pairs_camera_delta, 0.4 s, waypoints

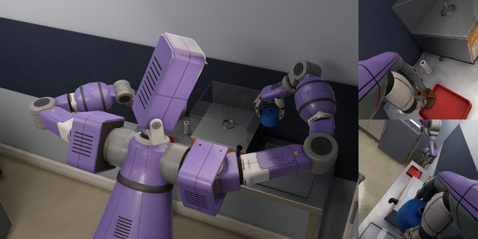R 316 -17 1625, 7 75 66, -91 -21 35, 52, tips 16 11 124, 24 78 125, 7 79 125, -10 43 56. L -104 7 1896, 7 76 65, -81 42 -40, 8, tips 15 -35 124, 24 -58 125, 6 -58 125, -10 -43 56. Base. Camera 1380, -7 -75 -65

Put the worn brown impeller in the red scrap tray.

R: position x=+0 y=+0 z=+0 grip=-15 thumb thumb_x=+1 thumb_y=+26 thumb_z=-4 index index_x=-2 index_y=-11 index_z=-2 middle middle_x=+0 middle_y=-14 middle_z=-4 ring ring_x=+0 ring_y=+0 ring_z=+0 | L: position x=+5 y=+53 z=+45 rotation rx=+0.0 ry=-0.3 rz=-0.3 grip=-8 thumb thumb_x=+3 thumb_y=-16 thumb_z=-6 index index_x=-3 index_y=+12 index_z=-5 middle middle_x=+0 middle_y=+6 middle_z=-2 ring ring_x=+0 ring_y=+0 ring_z=+0 | base forward=+0 left=+0 turn_left=+0.0
